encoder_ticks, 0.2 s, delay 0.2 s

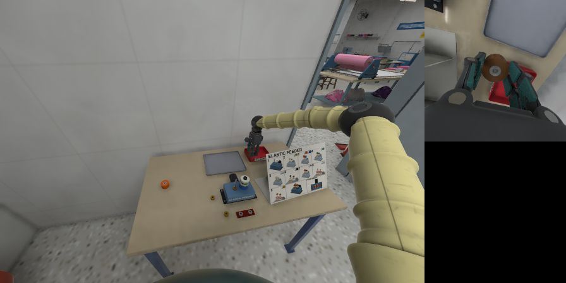R joints 108 33 43 73 119 62 -73, 903 -318 135, -1 0 -100, 99 16 -1, 48. Torso joints 740. Camera 138 -4 785, 81 -3 -59, -4 -100 0
3277,2420,2539,2881,3398,2753,1222,48,740

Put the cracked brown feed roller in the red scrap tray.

3164,2366,2584,2638,3433,2793,1080,30,740
